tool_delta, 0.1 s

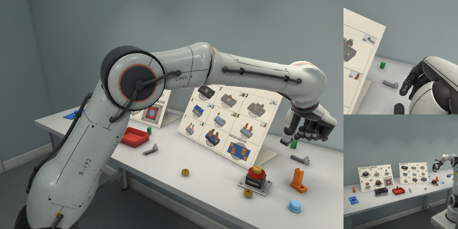R 398 383 702, -7 98 20, 86 -5 51, 9, tips 24 45 154, 25 88 157, 9 62 105, -14 57 94, -30 55 85. Base. Camera 521, 0 37 93, 100 1 0

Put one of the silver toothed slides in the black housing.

R481550530499501498501t500500500i500500500m500500500r500500500l500500500 B500500500
